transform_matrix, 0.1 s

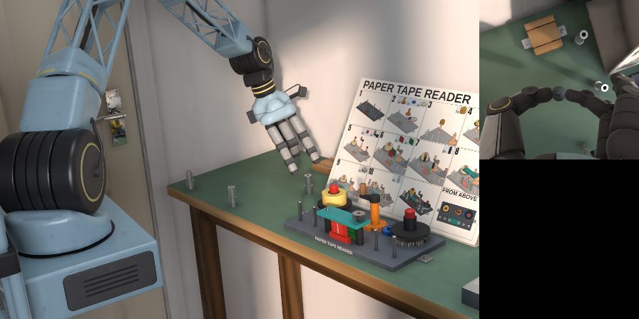R 735 391 75, 27 -12 -95, -25 -97 5, 20, tips 0 -23 157, 30 101 173, 0 20 159, -30 100 174. Base. Camera -125 -1006 621, 43 85 -32, 87 -48 -9
matrix: 0.929 -0.248 0.274 0.735 -0.222 -0.967 -0.122 0.391 0.295 0.052 -0.954 0.075; gripper: 0.020; thumb: 0.000 -0.023 0.157; index: 0.030 0.101 0.173; middle: 0.000 0.020 0.159; ring: -0.030 0.100 0.174
base: 0.000 0.000 0.000

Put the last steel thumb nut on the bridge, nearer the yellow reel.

matrix: 0.883 -0.396 0.251 0.715 -0.361 -0.916 -0.175 0.336 0.299 0.064 -0.952 0.084; gripper: 0.006; thumb: 0.000 -0.021 0.156; index: 0.030 0.100 0.173; middle: 0.000 0.015 0.157
